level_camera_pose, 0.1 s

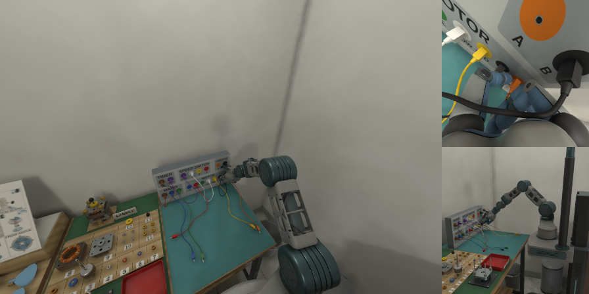R 43 683 767, -31 71 64, 90 0 43, 22, tips 0 -22 155, -23 0 94, 0 18 156, 17 0 122. Base. Camera 762, 0 51 86, 100 0 0
R511671442469571564590500543022t500500500i500500500m500500500r500500500 B500500500

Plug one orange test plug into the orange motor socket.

R510671442469571564590500543021t500501503i499500505r507500486
